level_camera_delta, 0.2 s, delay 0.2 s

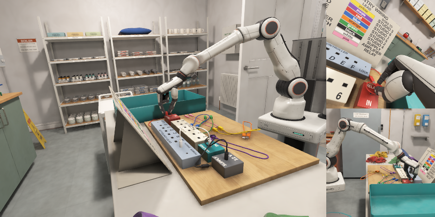R 1 296 944, -8 100 0, -99 -8 -12, 0, tips 21 53 176, 22 82 178, 9 64 89, -15 61 80, -31 60 72. Base. Camera 388, -2 29 96, 100 6 0

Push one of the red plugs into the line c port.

R535502507500475498501t502517494i503481493m500500500r500500501l501500500 B500500500
